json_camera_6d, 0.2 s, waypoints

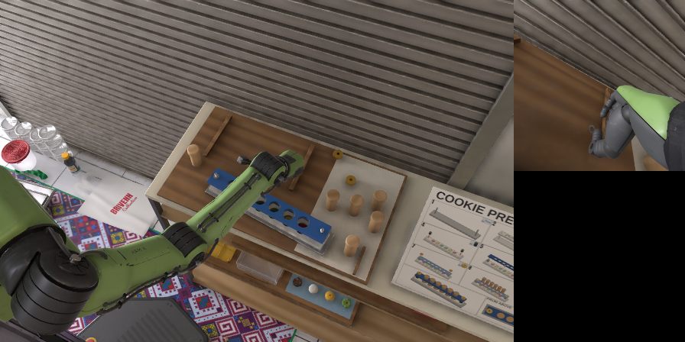R 84 16 1370, 4 52 85, 59 -70 40, 14, tips 17 26 106, 17 68 108, 7 43 74, -10 40 66. Base. Camera 1210, -4 -52 -85
{"arm": {"position": [0.084, 0.016, 1.370], "rotation": [-0.803, -0.488, 0.341, 0.594, -0.698, 0.400], "gripper": 0.014, "thumb": [0.017, 0.026, 0.106], "index": [0.017, 0.068, 0.108], "middle": [0.007, 0.043, 0.074], "ring": [-0.010, 0.040, 0.066]}, "base": [0.000, 0.000, 0.000]}

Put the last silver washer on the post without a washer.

{"arm": {"position": [0.085, 0.022, 1.381], "rotation": [-0.804, -0.488, 0.340, 0.593, -0.698, 0.400], "gripper": 0.015, "thumb": [0.017, 0.026, 0.107], "index": [0.018, 0.068, 0.108], "middle": [0.007, 0.043, 0.074], "ring": [-0.010, 0.040, 0.066]}, "base": [0.000, 0.000, 0.000]}
